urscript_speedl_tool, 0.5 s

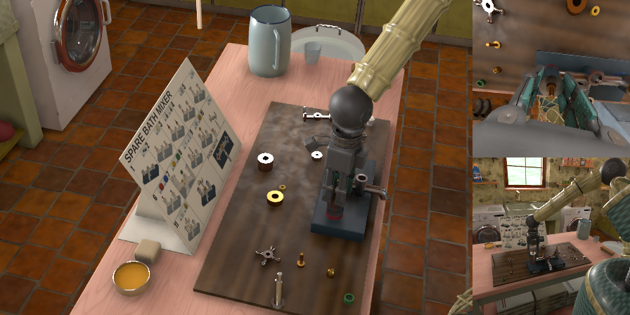R 225 944 977, 0 100 0, 45 0 89, 37. Base. Camera 1925, 0 65 76, 100 0 0

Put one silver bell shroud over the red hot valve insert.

speedl(in_tool([0.000, 0.000, -0.002, 0.00, -0.01, 0.00]), a=5)
rq_move(134)
set_base([0.000, 0.000, 0.000])
